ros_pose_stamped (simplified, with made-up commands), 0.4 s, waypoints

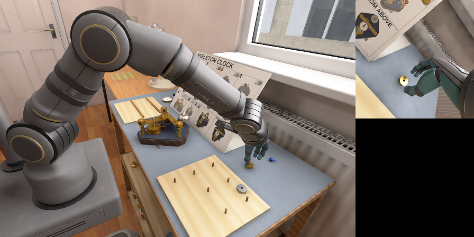R 562 -165 43, 0 0 -100, 99 13 0, 36, tips 12 15 105, 20 64 105, 5 64 105. Base. Camera 154 -435 428, 41 76 -50, 88 -47 1
pose: {position: {x: 0.5618, y: -0.1655, z: 0.0427}, orientation: {x: 0.658, y: 0.753, z: -0.001, w: 0.000}}
gripper: {position: 0.0356}
thumb: {thumb_x: 0.0125, thumb_y: 0.0154, thumb_z: 0.1047}
index: {index_x: 0.0199, index_y: 0.0636, index_z: 0.1053}
middle: {middle_x: 0.0053, middle_y: 0.0637, middle_z: 0.1049}
base: {forward: 0.0000, left: 0.0000, turn_left: 0.000}

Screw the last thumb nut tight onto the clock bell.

pose: {position: {x: 0.5623, y: -0.1598, z: 0.0108}, orientation: {x: 0.658, y: 0.753, z: -0.001, w: 0.001}}
gripper: {position: 0.0357}
thumb: {thumb_x: 0.0126, thumb_y: 0.0153, thumb_z: 0.1047}
index: {index_x: 0.0198, index_y: 0.0636, index_z: 0.1053}
middle: {middle_x: 0.0053, middle_y: 0.0638, middle_z: 0.1049}
